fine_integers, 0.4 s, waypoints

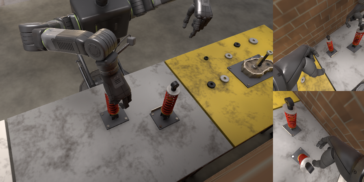R 618 -174 255, -29 -5 -95, 94 16 -30, 52, tips 14 12 125, 24 80 126, 6 80 126, -10 40 66, -21 39 60. L 523 200 349, -7 -25 -97, -97 26 0, 33, tips 15 -14 125, 15 -79 125, 6 -44 74, -10 -40 66, -22 -39 59. Base. Camera 984 -326 831, -49 31 -81, 49 87 3
61792,-17391,25537,-18856,-22430,3434,5232,1385,1233,12455,2371,7952,12572,588,7977,12556,-991,4018,6580,-2112,3900,5972,52269,20001,34926,17790,-23197,2344,3265,1521,-1373,12454,1509,-7914,12519,619,-4362,7409,-988,-4027,6566,-2151,-3924,5918,0,0,0

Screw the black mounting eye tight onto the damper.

61155,-19879,25707,-18922,-22413,3399,5154,1423,1353,12456,2368,7905,12571,584,7921,12552,-1002,3922,6474,-2157,3894,5994,52298,20038,34899,17785,-23187,2427,3275,1536,-1370,12450,1511,-7930,12520,620,-4369,7384,-993,-4031,6544,-2083,-3901,5923,19,-1,2
